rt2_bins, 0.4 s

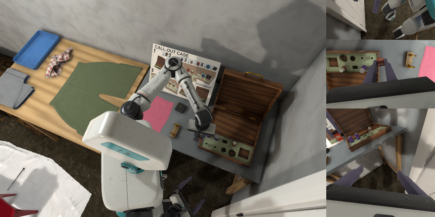R 300 -82 809, 65 51 -56, 36 -86 -37, 128. L 364 172 930, -1 0 -100, -93 38 1, 25. Base. Camera 208 -226 2114, -1 46 -89, 99 -13 -8

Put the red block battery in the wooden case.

0 128 128 128 128 128 128 0 205 119 128 128 127 108 254 128 128 128
